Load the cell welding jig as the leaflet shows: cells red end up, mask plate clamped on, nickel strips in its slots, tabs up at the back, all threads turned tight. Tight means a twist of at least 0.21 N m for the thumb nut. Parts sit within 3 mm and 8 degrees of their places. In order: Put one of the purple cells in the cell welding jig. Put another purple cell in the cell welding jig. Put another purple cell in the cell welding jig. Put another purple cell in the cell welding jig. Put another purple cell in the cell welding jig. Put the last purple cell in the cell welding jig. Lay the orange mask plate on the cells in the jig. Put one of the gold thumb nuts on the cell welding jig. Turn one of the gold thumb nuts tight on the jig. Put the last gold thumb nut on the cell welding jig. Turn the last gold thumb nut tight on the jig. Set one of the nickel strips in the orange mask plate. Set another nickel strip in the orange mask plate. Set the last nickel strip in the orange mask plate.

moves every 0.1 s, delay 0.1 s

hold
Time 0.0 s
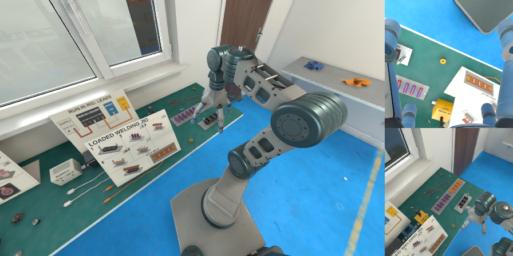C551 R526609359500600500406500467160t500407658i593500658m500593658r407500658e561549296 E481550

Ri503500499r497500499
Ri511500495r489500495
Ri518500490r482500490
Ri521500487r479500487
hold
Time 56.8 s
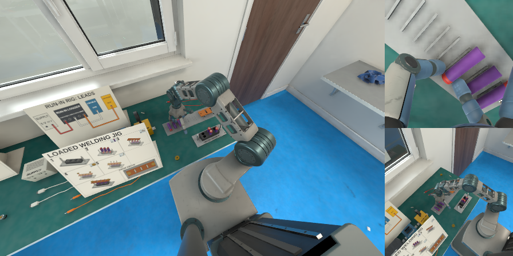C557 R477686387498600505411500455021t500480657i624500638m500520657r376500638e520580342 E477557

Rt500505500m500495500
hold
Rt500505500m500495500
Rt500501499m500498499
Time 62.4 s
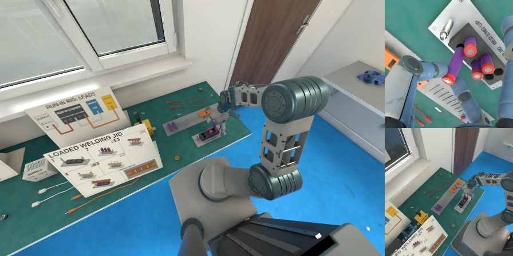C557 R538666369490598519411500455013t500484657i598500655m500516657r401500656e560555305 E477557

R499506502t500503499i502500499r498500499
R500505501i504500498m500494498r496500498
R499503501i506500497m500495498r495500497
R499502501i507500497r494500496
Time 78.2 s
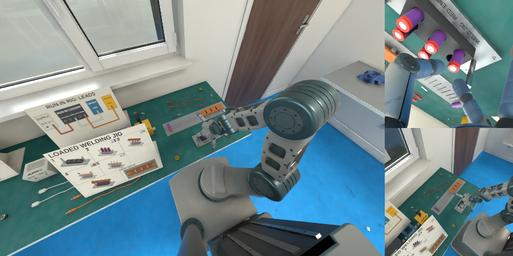C557 R521667352484590540407500464023t500479658i621500641m500521658r378500640e555550292 E477557

R479488515494540499500r498500498e479503518
R478490516494544499500i502500498e474504533
R476492518494546500500e470505540
R474494516494547501500e467506542
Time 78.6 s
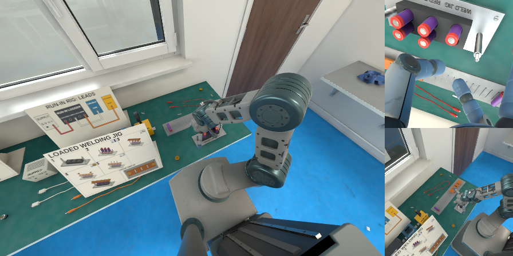C558 R513663358508594533403499526022t500480658i624500639m500521658r376500639e546551303 E477557

R472497514494546502500e466508541
R470499513494545503500
R470500512495545504500
R471500512497545505500
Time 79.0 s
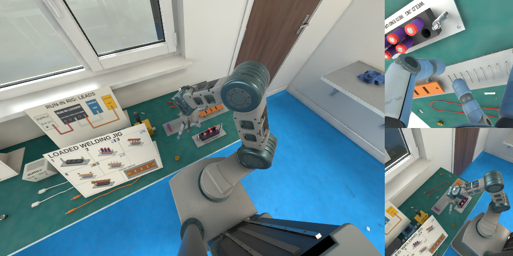C557 R501662363521597515441500581022t500480658i624500638m500521658r376500638e532556318 E477557

R471500513498545506500
R471500512498545507500
R471502511499545507500
R471506511501545507500e492516517
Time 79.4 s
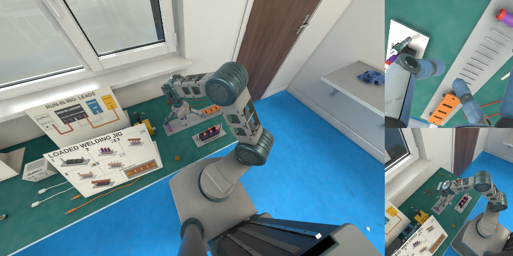C557 R488662368517599499505500600022t500480658i624500638m500521658r376500638e525562328 E477557

R469512509502545508500e492518515
R466518508503545508500e490517514
R463525506504545507500e485518512
R462529504505544506500e481521508
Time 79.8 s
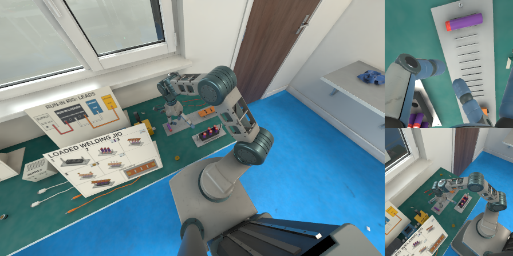C558 R474669371506600496566499575022t500480658i624500638m500521658r376500638e520570334 E477557

R469525503505536505500
R477518502504526504500
R487511501502514503500
hold
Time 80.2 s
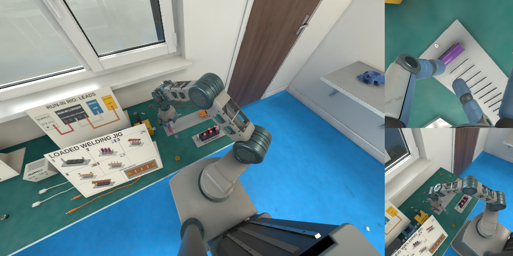C558 R464678373501600500590500543022t500480658i624500638m500521658r376500638e514577336 E477557

hold
hold
R499508499500498500500e499508500
R498515499500497500500
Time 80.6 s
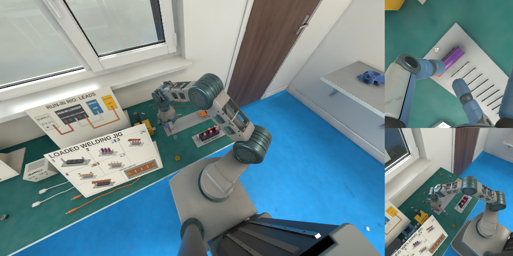C557 R463678373500600500590500543022t500480658i624500638m500521658r376500638e514577336 E477557

R498517499
R499515500500499500500
R500514499500499500500
R500512500
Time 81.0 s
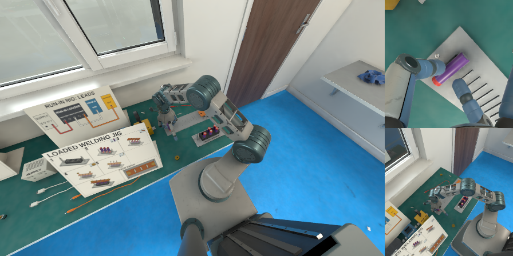C558 R463684372500600500589500545022t500480658i624500638m500521658r376500638e512579337 E477557

hold
R500502500
hold
Rt500505500m500495500
hold
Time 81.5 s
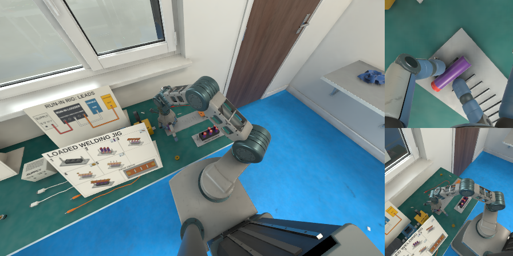C557 R463686372500600500589500546020t500481658i624500638m500520658r376500638e512580338 E477557

Rt500505500m500494500
Rt500501499m500498499
Rt500503498i498500501m500494497r501500501
Ri496500503r504500503
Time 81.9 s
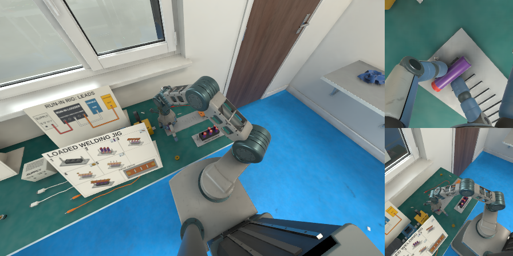C557 R463686372500600500589500546015t500484657i623500639m500517658r376500639e512580338 E477557

Rt500504498i494500505m500494497r505500504
Rt500504499i495500504r505500504
Ri495500504r507500505
Ri495500504
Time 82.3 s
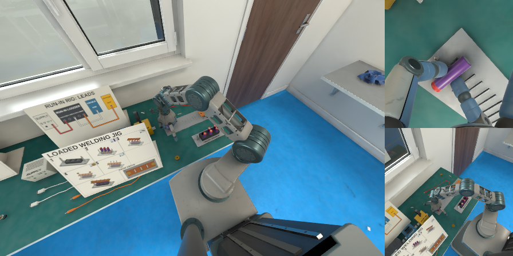C557 R463686372500600500589500546014t500484658i617500644m500517658r383500643e512580338 E477557

Ri495500504r505500504
R500495500
R500487500
R503483503500493500500
